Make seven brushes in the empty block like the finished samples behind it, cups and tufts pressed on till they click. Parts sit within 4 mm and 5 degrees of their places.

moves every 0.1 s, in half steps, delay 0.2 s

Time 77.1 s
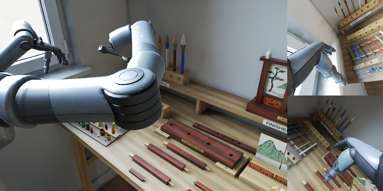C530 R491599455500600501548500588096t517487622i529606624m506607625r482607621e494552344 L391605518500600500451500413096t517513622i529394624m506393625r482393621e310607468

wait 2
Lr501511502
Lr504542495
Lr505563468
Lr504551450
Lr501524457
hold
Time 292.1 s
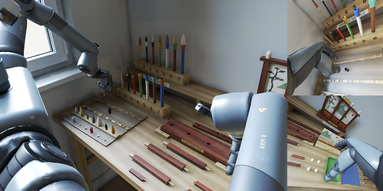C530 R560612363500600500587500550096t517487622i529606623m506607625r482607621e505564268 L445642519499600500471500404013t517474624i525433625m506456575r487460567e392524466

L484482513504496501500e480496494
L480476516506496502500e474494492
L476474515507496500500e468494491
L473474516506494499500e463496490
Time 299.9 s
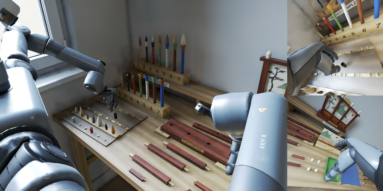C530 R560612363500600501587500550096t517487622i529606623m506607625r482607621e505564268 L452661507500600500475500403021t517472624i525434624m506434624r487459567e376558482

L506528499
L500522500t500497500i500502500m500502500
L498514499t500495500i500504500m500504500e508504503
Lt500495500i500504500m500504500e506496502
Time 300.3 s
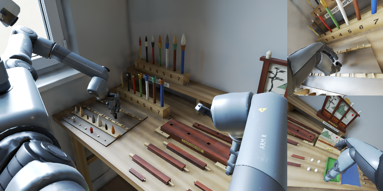C530 R560612363500600500587500550096t517487622i529606623m506607625r482607621e505564268 L454667507500600500475500403021t517472624i525434624m506435624r487459567e379562484

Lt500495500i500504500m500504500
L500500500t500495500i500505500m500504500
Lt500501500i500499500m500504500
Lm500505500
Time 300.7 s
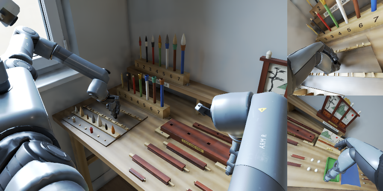C530 R560612363500600501587500550096t517487622i529606623m506607625r482607621e505564268 L454669507500600500475500403012t517467624i525438625m506439624r487459567e380561484

Lt501494498i500503499m500501499
Lt501487496i499507498m500502498r500500498
Lt501489497i499506499m500500499r500500497
Lt501490498i499506499m500502499
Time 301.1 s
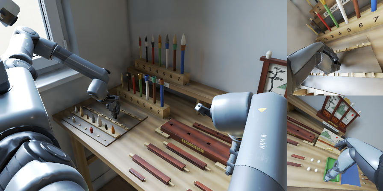C530 R560612363500600500587500550096t517487622i529606623m506607625r482607621e505564268 L454669507500600500475500403010t517467624i525438625m506442624r487459567e380561484

Lt501489497i499507498m500504498r500500497
Li499508498r500500497
Lt502489496
Lr500500497
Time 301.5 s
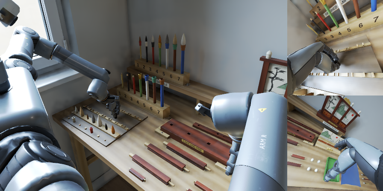C530 R560612363500600501587500550096t517487622i529606623m506607625r482607621e505564268 L454669507500600500475500403008t516464623i525438625m506441624r487459563e380561484

Li499508497
L500496500
L502474501t502489497r500499497
L504448508501502503500
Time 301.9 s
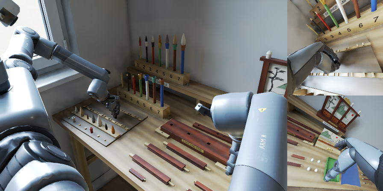C530 R560612363500600501587500550096t517487622i529606623m506607625r482607621e505564268 L454669507500600500475500403008t516465623i525439625m506441624r487459560e380561484

L518428526503506509500
L532418545507510514500t502488497r500499499
L544416557511514519500t502487496
L548422562512514522500
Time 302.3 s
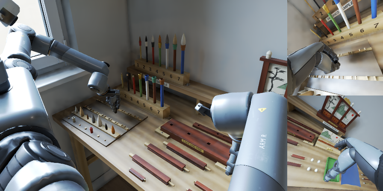C530 R560612363500600501587500550096t517487622i529606623m506607625r482607621e505564268 L456657511496600502472501404008t516465623i525439625m506442624r487458557e378557483

L546422564510514521500
L546422564510516521500
L545422563512516522500i499509497m500505498
L546424564513514520500t503485495i499510497m500506498
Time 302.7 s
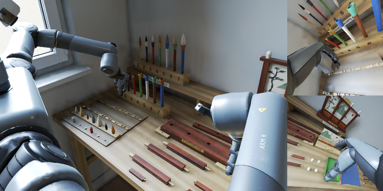C530 R560612363500600500587500550096t517487622i529606623m506607625r482607621e505564268 L466639525481598510462502407008t516464623i525439625m506441624r486458556e385557485

L552436567511512519500
L553452568510512518500
L546484557507508512500e562508505
L536508540505504503500
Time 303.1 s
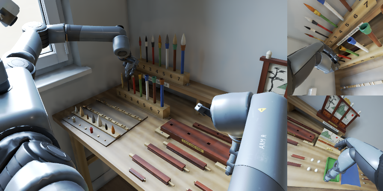C530 R560612363500600501587500550096t517487622i529606623m506607625r482607621e505564268 L476624539467592519453502412008t517464623i525439625m506442624r486458556e398559487

L517512521
L503506507
hold
hold
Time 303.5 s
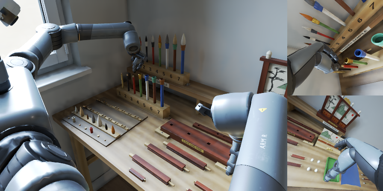C530 R560612363500600500587500550096t517487622i529606623m506607625r482607621e505564268 L482625547464591523450502413008t517464623i525439625m506442624r486458556e404560487

hold
hold
hold
L500500500
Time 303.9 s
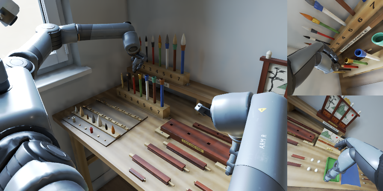C530 R560612363500600501587500550096t517487622i529606623m506607625r482607621e505564268 L482625547465591523450502413008t517464623i525439625m506442624r486458556e404560487

hold
hold
L496508502498500496500
L492514504494500491500
L489516505495500489500
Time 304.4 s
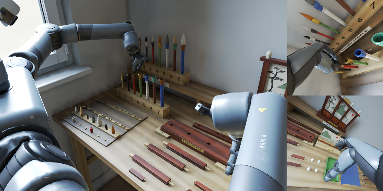C530 R560612363500600501587500550096t517487622i529606623m506607625r482607621e505564268 L482625547466591522450502413008t517464623i525439625m506442624r486458556e404560487

L492514504495500489500
L495512504
L497508501
L496506502
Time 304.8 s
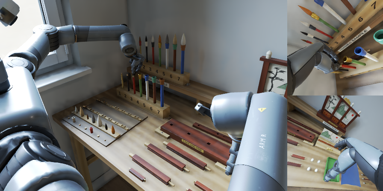C530 R560612363500600501587500550096t517487622i529606623m506607625r482607621e505564268 L480629548472594519450502413008t517464623i525439625m506442624r486458556e401561488

L491502506499500497500
L488498507493500486500
L486496507484500473500
L486498507481500466500
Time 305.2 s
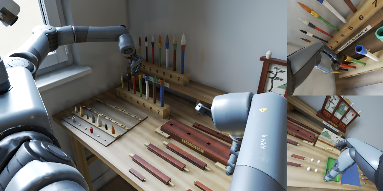C530 R560612363500600501587500550096t517487622i529606623m506607625r482607621e505564268 L479630549476596517450503413008t517464623i525439625m506442624r486458556e398561487

L486498507481500466500
L488500507481500466500
L490500508483500467500
L494500506490500479500
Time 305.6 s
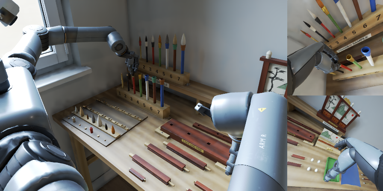C530 R560612363500600501587500550096t517487622i529606623m506607625r482607621e505564268 L477630549500600503451502413008t517464623i525439625m506442624r486458556e389561486

hold
Li499511496
hold
hold
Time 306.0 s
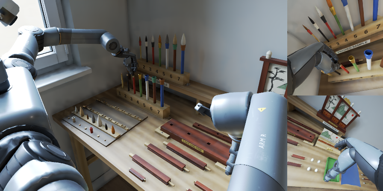C530 R560612363500600500587500550096t517487622i529606623m506607625r482607621e505564268 L477630550509600498451503413008t517464623i525439625m506442624r486458556e386561486

hold
hold
hold
hold
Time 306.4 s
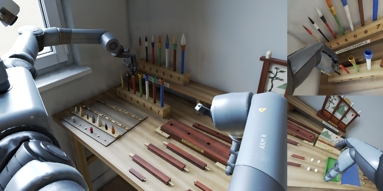C530 R560612363500600500587500550096t517487622i529606623m506607625r482607621e505564268 L477630550509600498451503413007t517464623i525439625m506442624r486458556e386561486

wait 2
L504496498501500506500
L505490496504500512500
L509490494510502518500
L513496492512502525500
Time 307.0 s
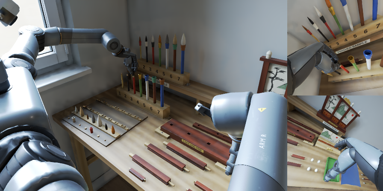C530 R560612363500600500587500550096t517487622i529606623m506607625r482607621e505564268 L477629550505600500451502413007t517464623i525439625m506442624r486458556e388561486

L515498491515500529500
L514498493515500532500
L514498493514500530500
L512498493513500528500
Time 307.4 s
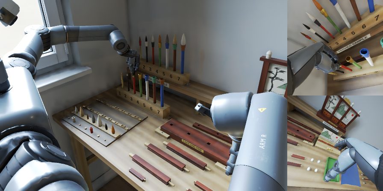C530 R560612363500600500587500550096t517487622i529606623m506607625r482607621e505564268 L480628548485598510450501413007t517464623i525439625m506442624r486458556e395561487

L509498494512500522500
L508498496509500515500
hold
hold
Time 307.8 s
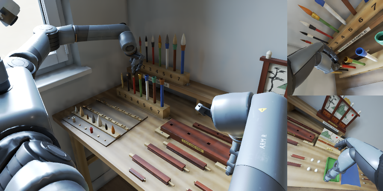C530 R560612363500600500587500550096t517487622i529606623m506607625r482607621e505564268 L481627548469593518450500413007t517464623i525439625m506442624r486458556e402561488

hold
hold
hold
L498506499500502500500
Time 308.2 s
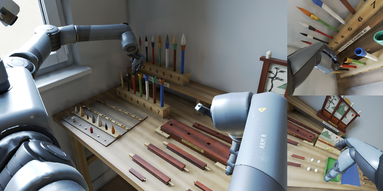C530 R560612363500600500587500550096t517487622i529606623m506607625r482607621e505564268 L481627548468593518450500413007t517464623i525439625m506442624r486458556e402561488

L497510498
L498512499503502499500
L499508502
L493504503500500500500
L489502505498500499500
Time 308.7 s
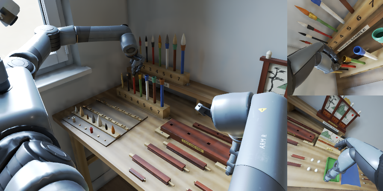C530 R560612363500600500587500550096t517487622i529606623m506607625r482607621e505564268 L481629548469593520449501414007t517464623i525439625m506442624r486458556e402562488

L488500507493500486500
L488500507484500473500
L487500506480500468500
L489500505480500465500
